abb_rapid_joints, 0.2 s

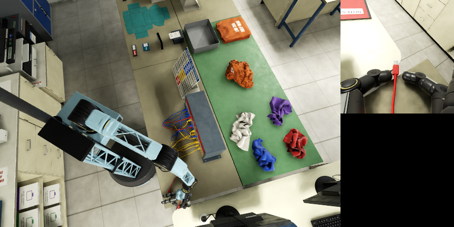R joints 88 93 -3 70 108 -45 54, -143 -682 6, -71 -2 -70, -17 97 14, 20, tips 0 -23 158, 30 125 157, 0 21 160, -30 125 157. Torso joints 855. Camera -26 -639 1659, 30 22 -93, 48 -88 -5
MoveAbsJ [88.2,92.7,-3.4,70.1,108.1,-44.9,53.6], vmax, fine, tool0;
g_MoveTo 20.0;
Set_thumb [0.0,-22.7,157.5];
Set_index [30.3,124.8,156.9];
Set_middle [0.0,20.6,159.8];
Set_ring [-30.3,124.9,156.9];
Set_torso [854.6];

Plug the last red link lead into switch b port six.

MoveAbsJ [88.5,93.1,-3.0,69.3,108.5,-45.4,52.6], vmax, fine, tool0;
g_MoveTo 20.3;
Set_thumb [0.0,-22.9,157.6];
Set_index [30.3,124.7,157.1];
Set_middle [0.0,20.7,159.7];
Set_ring [-30.3,125.5,156.2];
